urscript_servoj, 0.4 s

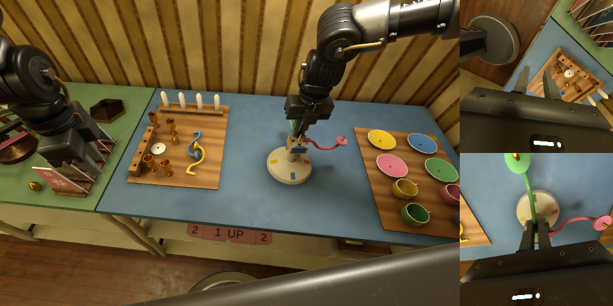R joints 113 35 -125 108 -64 11 -10, 511 -280 908, 0 0 -100, -17 -99 0, 9. L joints 123 35 -111 131 -71 19 101, 414 229 1006, 1 0 -100, 99 12 1, 28. Torso joints 692. Base. Camera 122 -11 1379, 59 -10 -80, -16 -99 0
servoj([1.9649, 0.6043, -2.1807, 1.8781, -1.1157, 0.1931, -0.1815]) # right
rq_move(234) # right
servoj([2.1532, 0.6082, -1.9408, 2.2844, -1.2462, 0.3346, 1.7630]) # left
rq_move(190) # left
set_torso([0.692])
set_base([0.000, 0.000, 0.0000])

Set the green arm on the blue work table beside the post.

servoj([2.0846, 0.6126, -2.1540, 1.9812, -1.1588, 0.2703, -0.0986]) # right
rq_move(204) # right
servoj([2.0079, 0.4089, -1.9535, 2.1265, -1.2169, 0.1901, 1.8968]) # left
rq_move(213) # left
set_base([0.000, 0.000, -0.0002])
